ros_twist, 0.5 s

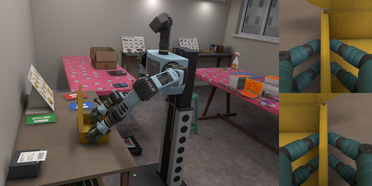R 486 -101 46, 71 -16 -68, -21 -98 1, 2, tips 18 -10 130, 19 8 130, -19 9 130, -19 -10 128. L 534 120 39, 74 -17 -66, -23 -97 0, 5, tips 19 11 131, 19 -11 131, -19 -10 130, -19 12 131. Base. Camera 703 1252 729, -36 -87 -34, -93 36 6

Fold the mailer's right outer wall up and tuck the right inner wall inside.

right_twist: {linear: {x: 0.000, y: 0.001, z: -0.018}, angular: {x: -0.11, y: -0.06, z: 0.02}}
right_gripper: {position: 0.000}
right_thumb: {thumb_x: 0.001, thumb_y: -0.033, thumb_z: 0.023}
right_index: {index_x: 0.000, index_y: 0.043, index_z: 0.040}
right_middle: {middle_x: 0.000, middle_y: 0.046, middle_z: 0.040}
right_ring: {ring_x: 0.000, ring_y: -0.045, ring_z: 0.033}
left_twist: {linear: {x: -0.006, y: 0.000, z: 0.000}, angular: {x: 0.00, y: 0.00, z: 0.06}}
left_gripper: {position: 0.000}
left_thumb: {thumb_x: 0.000, thumb_y: 0.000, thumb_z: 0.000}
left_index: {index_x: 0.000, index_y: 0.000, index_z: 0.000}
left_middle: {middle_x: 0.000, middle_y: 0.000, middle_z: 0.000}
left_ring: {ring_x: 0.000, ring_y: 0.000, ring_z: 0.000}
cmd_vel: {linear: {x: 0.000, y: 0.000}, angular: {z: 0.000}}
